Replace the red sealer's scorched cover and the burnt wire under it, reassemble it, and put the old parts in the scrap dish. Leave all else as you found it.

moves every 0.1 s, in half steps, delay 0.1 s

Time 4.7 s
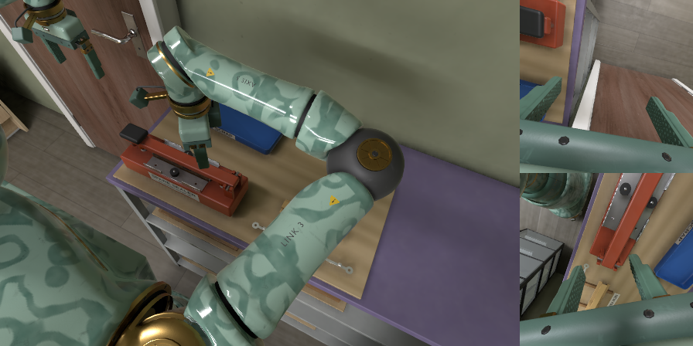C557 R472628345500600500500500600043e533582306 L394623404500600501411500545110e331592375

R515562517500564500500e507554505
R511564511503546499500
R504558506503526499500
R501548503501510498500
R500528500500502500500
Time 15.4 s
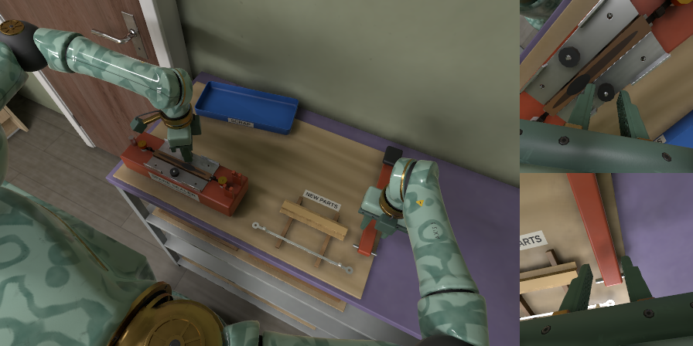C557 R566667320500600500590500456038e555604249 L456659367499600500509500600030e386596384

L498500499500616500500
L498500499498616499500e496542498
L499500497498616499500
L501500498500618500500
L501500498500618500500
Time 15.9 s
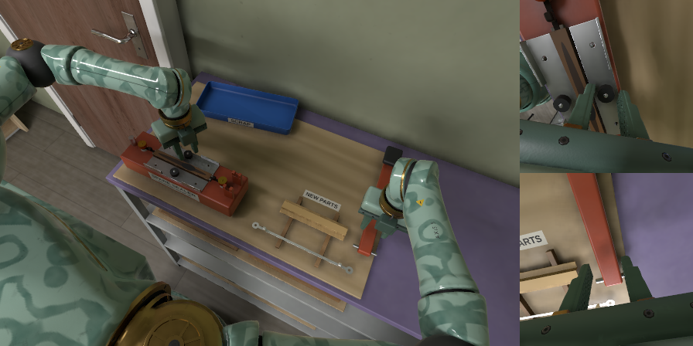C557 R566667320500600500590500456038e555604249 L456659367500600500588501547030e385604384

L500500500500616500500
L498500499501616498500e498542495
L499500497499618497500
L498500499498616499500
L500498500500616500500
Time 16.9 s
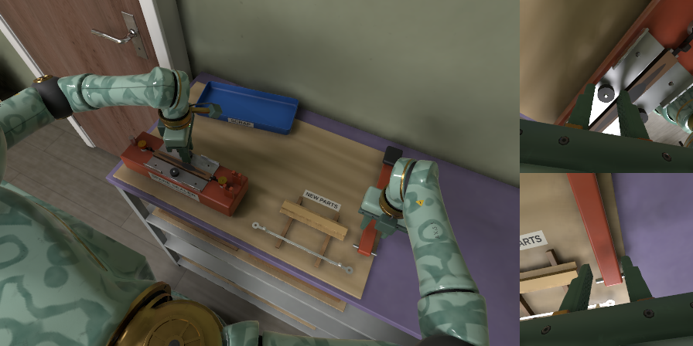C557 R566667320500600500590500456038e555604249 L456659367500600500478500402030e387625378

L498500499500524500470
hold
hold
hold
L500498500500492500500
L500498500500452500500
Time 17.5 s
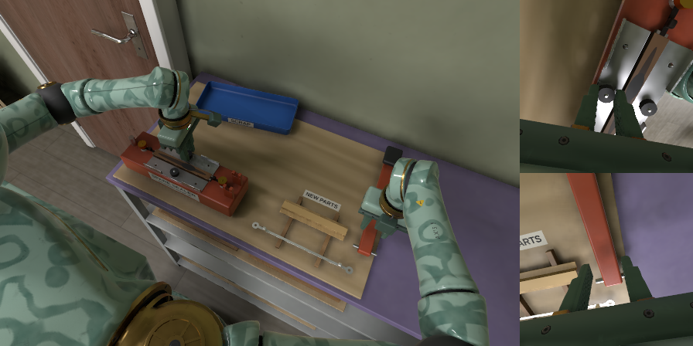C557 R566667320500600500590500456038e555604249 L456659367500600500468500405021e387626378

L500498500500408500500
L500498500502386501500e495466513
L500498500502384501500
L500498500502384501500
L500498500502382501500
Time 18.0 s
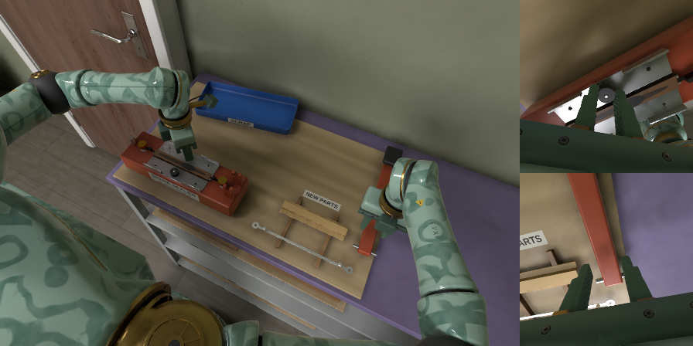C557 R566667320500600500590500456038e555604249 L456659367500600500554500416021e385617381

L500498500502384501500
L500498500502384501500e497468507
L500498500500382500500
L500498500500384500500
L500498500502384501500
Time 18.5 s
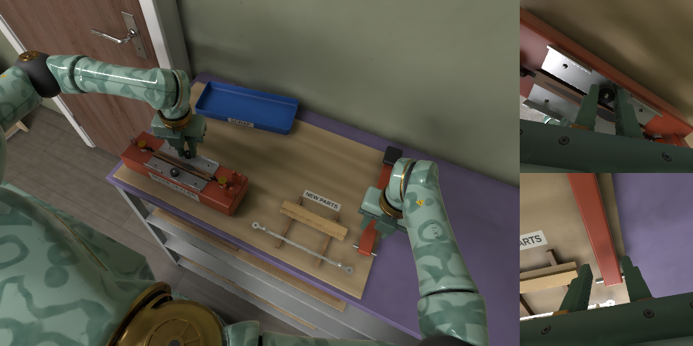C557 R566667320500600500590500456038e555604249 L456660367500600500599500511020e385607383

L500498500502384501500
L500498500500382500500
L500498500500384500500
L500498500500384500500
L500498500500382500500e503470499
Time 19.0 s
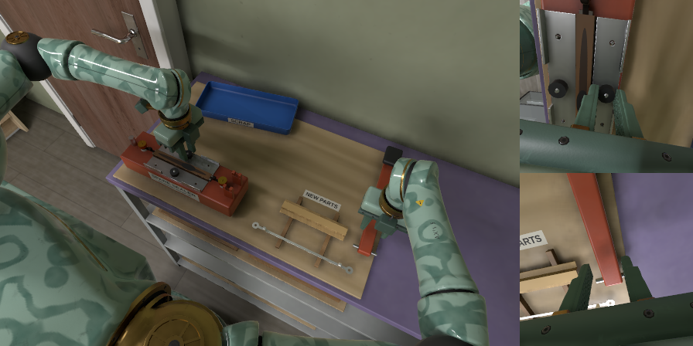C557 R566667320500600500590500456038e555604249 L456660367500600500536500593020e385597384

L502498501500382500500
L502498501500384500500
L502498501500384500500
L502498501502384501500
L502498501502384501500
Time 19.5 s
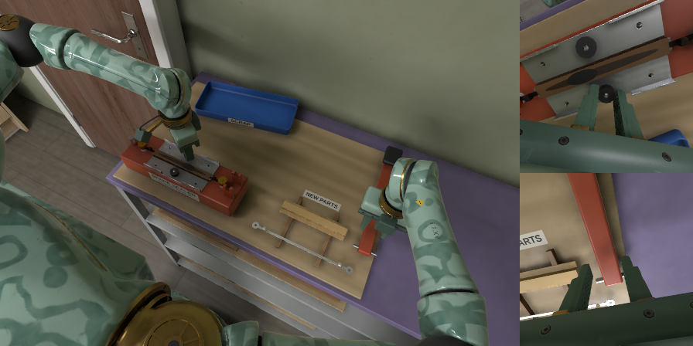C557 R566667320500600500590500456038e555604249 L456660367500600499433501574020e387587383

L502498501500384500500
L502498501500382500500
L502498501500390500500
L502498501502432501500
L502498501502476501500
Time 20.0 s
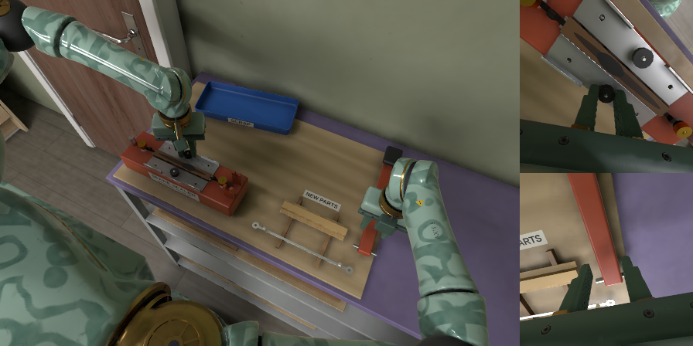C557 R566667320500600500590500456038e555604249 L456660367500600499402500481020e389578380

hold
hold
L502498501501502498510
L502498501501502498509
L500498500
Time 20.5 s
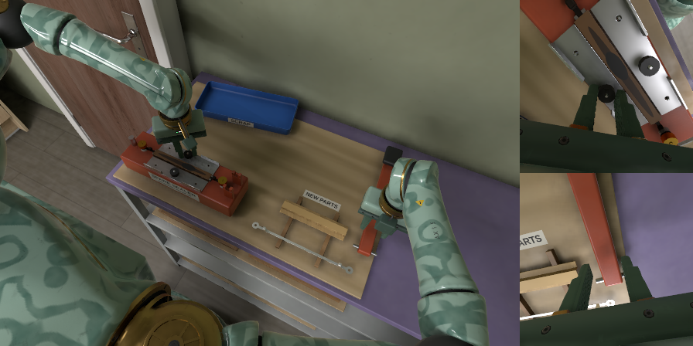C557 R566667320500600500590500456038e555604249 L456660367500600500403500477030e389578380

hold
L498498499500526500500
L498500499500572500500
L498500499500606500500
L499500497500616500500
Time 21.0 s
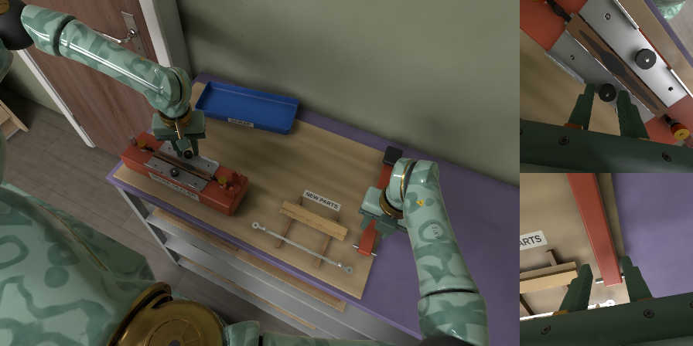C557 R566667320500600500590500456038e555604249 L456659367500600500401500512029e388582382

L500500500500616500500
L500500500500618500500
L498500499500618500500
L498500499500618500500
L498500499500616500500e497542503
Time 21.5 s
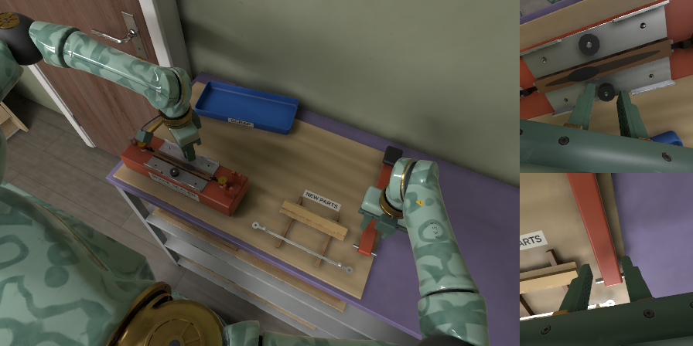C557 R566667321500600500590500456038e555604249 L456659367500600500466500594029e386592384

L501500498500616500500
L501500498500616500500
L498500499500616500500
L498500499500616500500
L499500497500616500500
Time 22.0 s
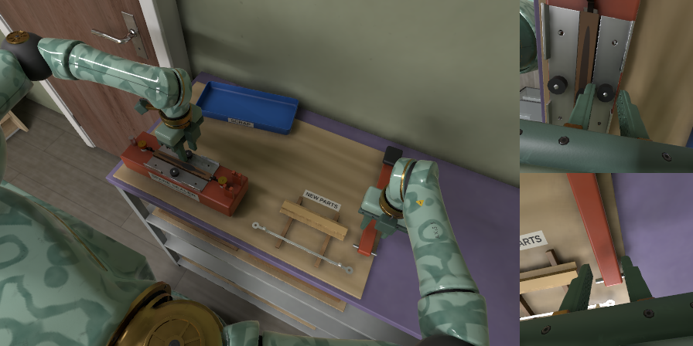C557 R566667320500600500590500456038e555604249 L456659368500600500568500573029e385602384

L499500497500618500500e499542497
L498500499500618500500
L500500500500618500500
L501500498500616500500
L499500497498616499500
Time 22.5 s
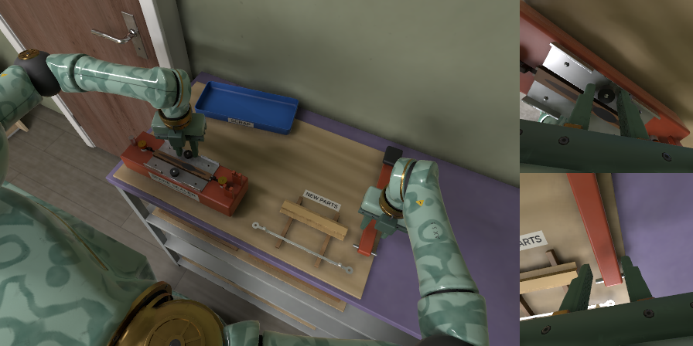C557 R566667321500600500590500456038e555604249 L456659367500600500596500472029e385612382

L498500499498616499500e500542489
L500500500501616498500
L500500500501616498500
L499500497500616500500
L499500497500616500500e508538486
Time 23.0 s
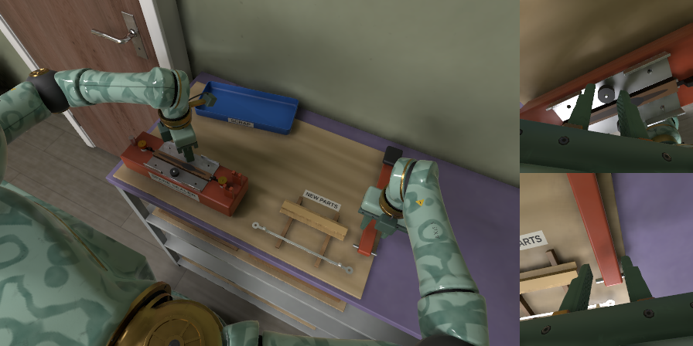C557 R566667320500600500590500456038e555604249 L456659367500600500519500402029e386622380

L500500500500590500500
L500500500500544500500
L498498499500512500470
hold
hold
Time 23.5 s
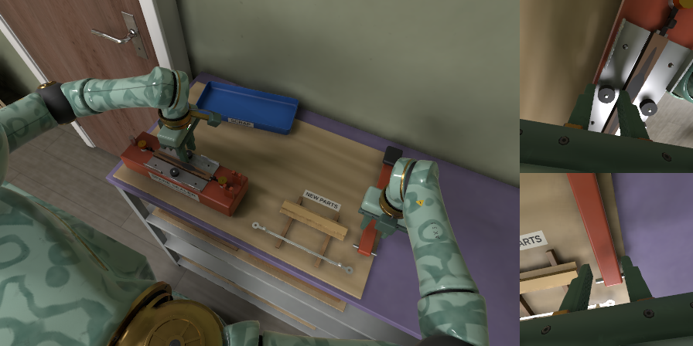C557 R566667320500600500590500456038e555604249 L456659367500600500467500406021e387626378

hold
L500500500500472500500
L500500500500426500500
L500500500500394500500e495468511
L500500500500384500500
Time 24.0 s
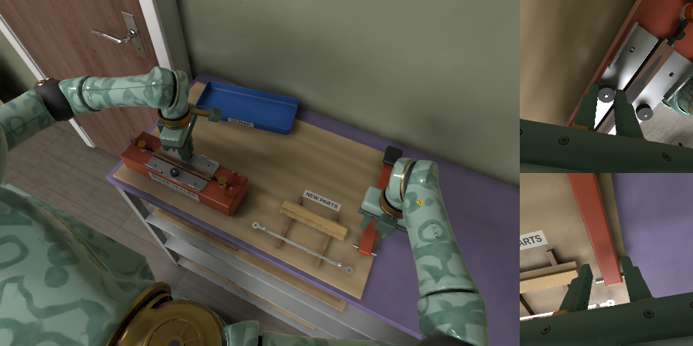C557 R566667320500600500590500456038e555604249 L456659367501600500503500400021e386622380

L500500500501384503500
L500500500501382503500e500464511
L500500500502384501500
L500500500502384501500
L500498500502384501500
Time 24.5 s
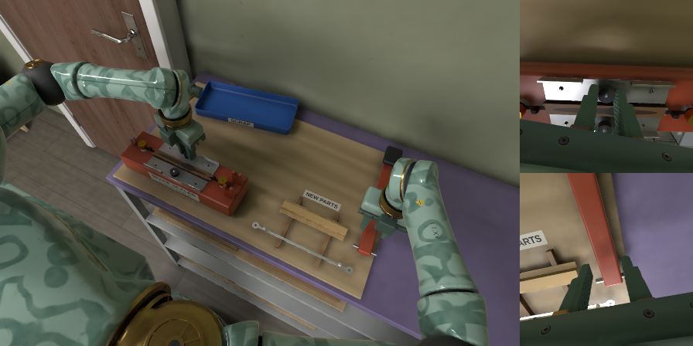C557 R566667320500600500590500456038e555604249 L456659367500600500590500457021e385612383

L500498500502382501500
L500498500502384501500e500468504
L500498500500384500500
L500498500500382500500
L500498500500384500500
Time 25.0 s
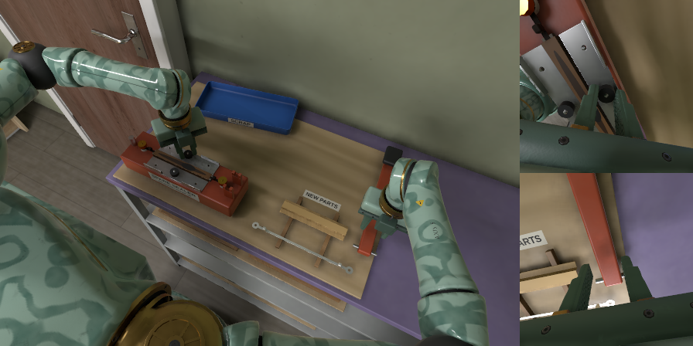C557 R566667320500600500590500456038e555604249 L456659367500600500580500561021e385602384

L500498500502384501500
L500498500502384501500
L500498500500382500500
L500498500500382500500
L500498500500384500500
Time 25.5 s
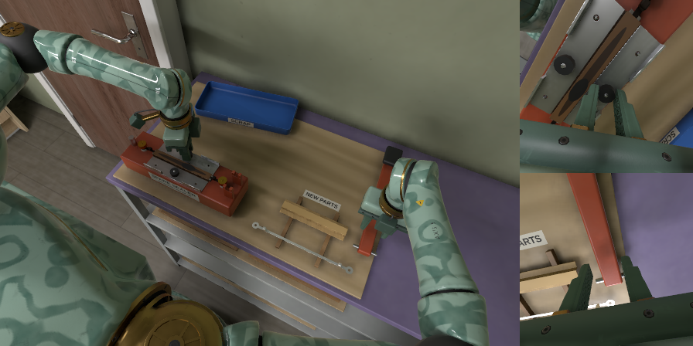C557 R566667320500600500590500456038e555604249 L456659367500600500482500598021e386592383

L500498500500384500500
L502498501500382500500
L502498501500382500500e509470493
L502498501502384501500
L502498501502384501500
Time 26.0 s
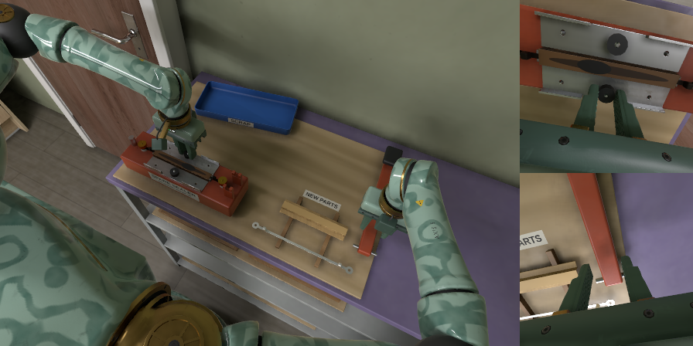C557 R566667320500600500590500456038e555604249 L456660367500600499404500529021e388582382

L502498501500410500500
L502498501500456500500
hold
hold
L502498501502500501510
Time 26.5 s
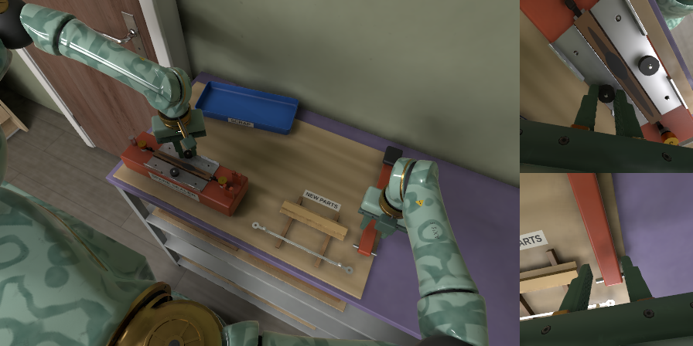C557 R566667320500600500590500456038e555604249 L456660367500600499403500477021e389578380

L502498501502500501509
hold
hold
L498498499500510500500
L498498499498550499500
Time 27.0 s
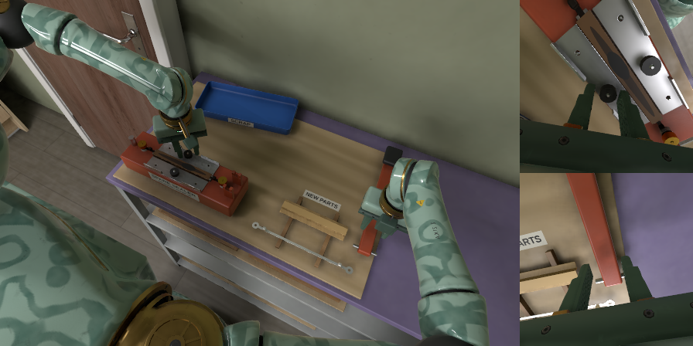C557 R566667320500600500590500455038e556604249 L456659367500600500403500478030e390578380

L498500499498592499500
L498500499501614498500
L498500499501616498500
L500498500500616500500
L500498500500618500500
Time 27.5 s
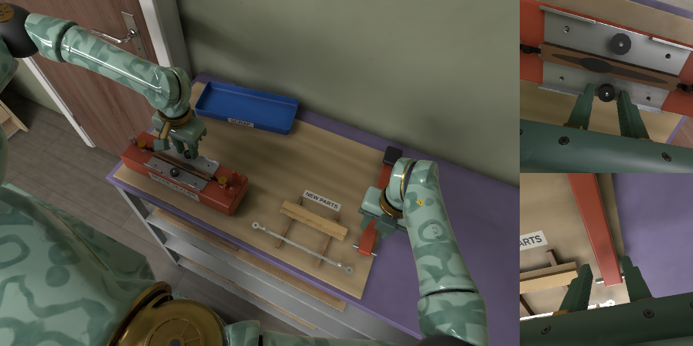C557 R566667321500600500590500456038e555604249 L456659367500600500415501553030e387586383

L499500497500618500500
L499500497500616500500
L498500499500616500500
L500500500500616500500
L500500500500616500500
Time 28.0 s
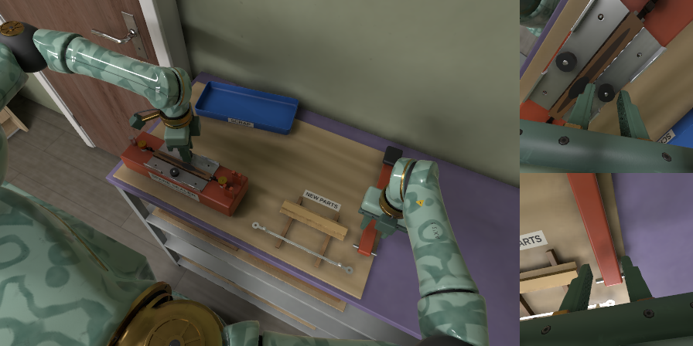C557 R566667320500600500590500456038e555604249 L456659367500600499520501598030e385597384

L498500499500618500500e498542499
L498500499500616500500
L501500498500616500500
L501500498500618500500
L499500497500618500500
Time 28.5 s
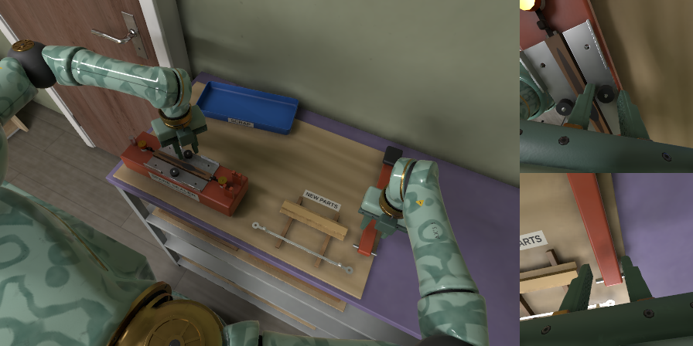C557 R566667321500600500590500456038e555604249 L456659367499600500596501527030e385607383

L498500499499616497500
L498500499498616499500e499542491
L498500499500618500500
L501500498500616500500
L500500500500616500500
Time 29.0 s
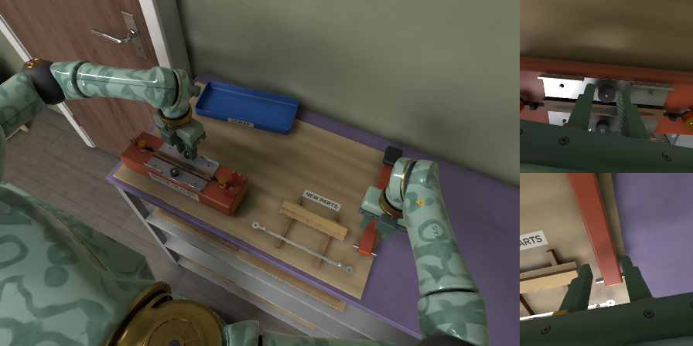C557 R566667321500600500590500456038e555604249 L456659367500600500575500434030e385615382

L500500500498616499500e505540487
L499500497498618499500
L499500497500610500500
L500498500501568498500
L500498500500524500470
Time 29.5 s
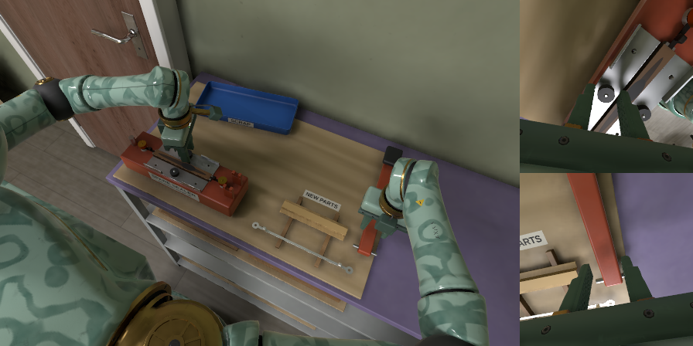C557 R566667320500600500590500456038e555604249 L456659367500600500472500404030e387626378

hold
hold
hold
L498500499500492500500
L498500499500450500500e496492505
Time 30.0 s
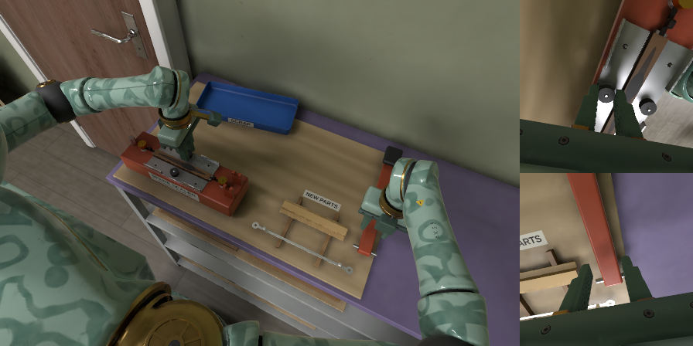C557 R566667320500600500590500456038e555604249 L456659367500600500469500405020e387625378

L500500500500406500500
L500500500500386500500
L498498499502384501500
L498498499502384501500e495464511
L498498499502384501500
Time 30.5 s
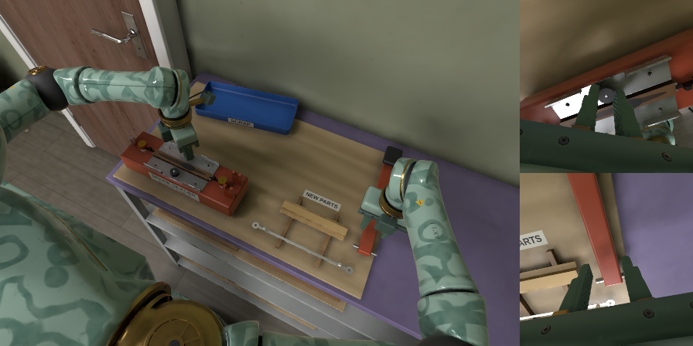C557 R566667321500600500590500456038e555604249 L456659367500600500563500423020e385617381

L498498499502384501500
L500498500502382501500
L500498500500382500500
L500498500500384500500e500468504
L500498500499384502500
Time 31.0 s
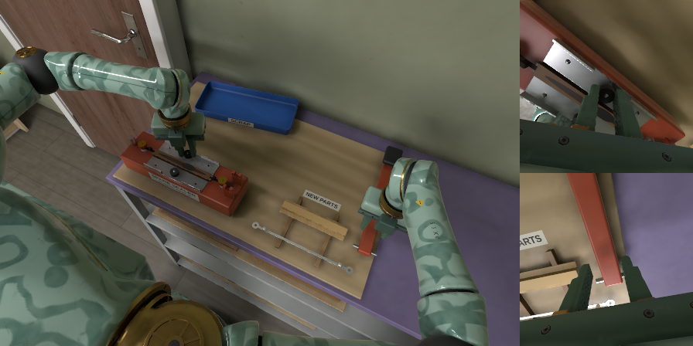C557 R566667320500600500590500456038e555604249 L456659367500600500599500510020e385608383

L500498500499382502500
L500498500502384501500
L500498500502384501500
L500498500500382500500
L502498501500382500500
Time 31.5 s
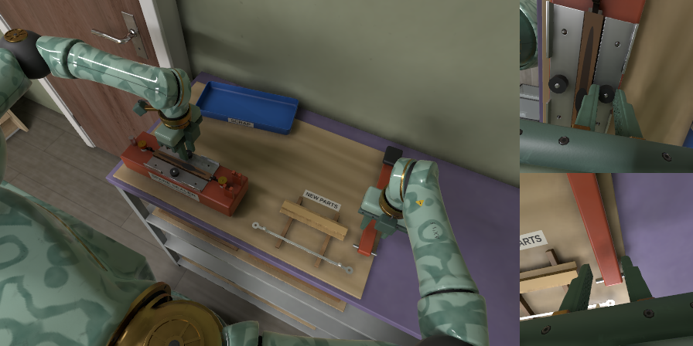C557 R566667320500600500590500456038e555604249 L456659367500600500526500597020e385597384

L502498501500384500500e505470498
L502498501502384501500
L502498501502382501500
L502498501500382500500
L502498501500382500500
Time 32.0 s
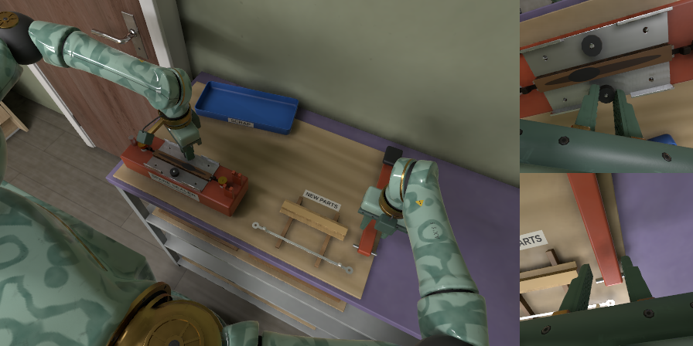C557 R566667320500600500590500456038e555604249 L456659367500600499426500567020e387587383

L502498501502384501500
L502498501502384501500
L501498503503392499500
L501498503501432498500
L501498503500476500500
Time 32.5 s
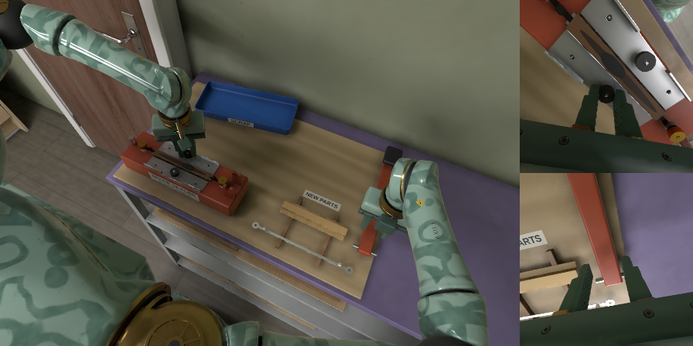C557 R566667320500600500590500456038e555604249 L456659367500600499402500479020e389578380

hold
hold
L501498503502500501510
hold
L501498503501502498500
hold
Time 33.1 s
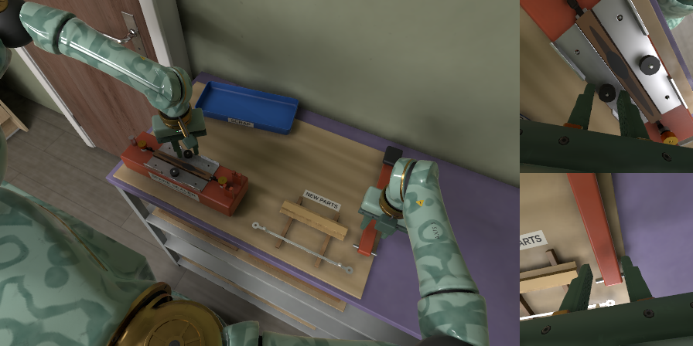C557 R566667321500600500590500456038e555604249 L456659368500600500403500476030e389578380

L499498497500510500500
L499498497500550500500
L499500497500592500500
L498500499500612500500
L498500499500616500500
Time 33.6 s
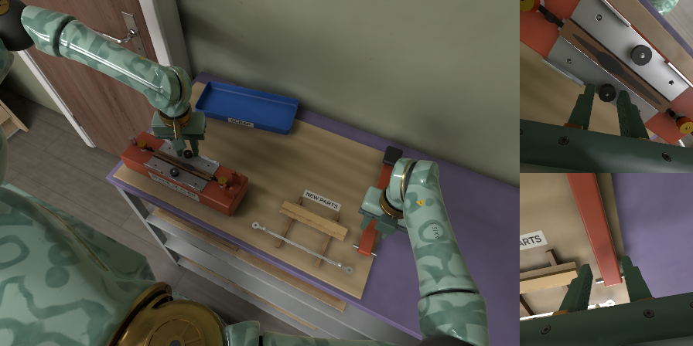C557 R566667321500600500590500456038e555604249 L456659367500600499403500523030e388583382

L500500500500616500500
L500500500500616500500
L500500500500618500500
L498500499500618500500
L498500499500616500500e494542504
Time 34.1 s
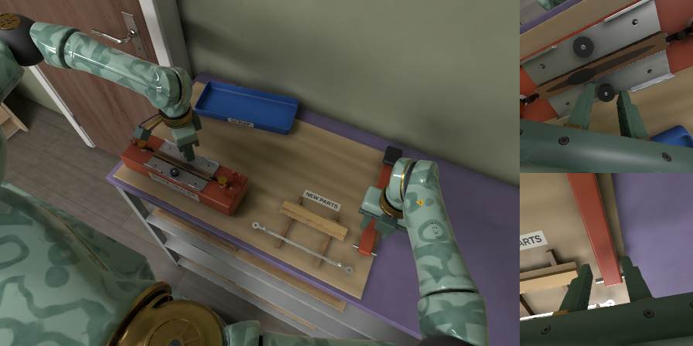C557 R566667320500600500590500456038e555604249 L456659367500600500477500597030e386593384

L499500497500616500500
L499500497500616500500
L500500500500618500500
L500500500500618500500
L498500499498616499500
